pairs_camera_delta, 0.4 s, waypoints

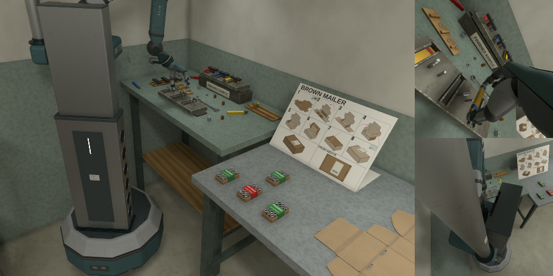R -132 -258 1628, 13 95 29, 82 -27 50, 44, tips 15 7 125, 15 87 126, 6 45 63. Base. Camera 1536, 4 -87 -50

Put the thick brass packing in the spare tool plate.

position x=-34 y=-4 z=+20 rotation rx=+0.7 ry=-3.6 rz=-2.2 grip=-15 thumb thumb_x=+1 thumb_y=+12 thumb_z=+0 index index_x=+1 index_y=-12 index_z=+0 middle middle_x=+0 middle_y=+0 middle_z=+0
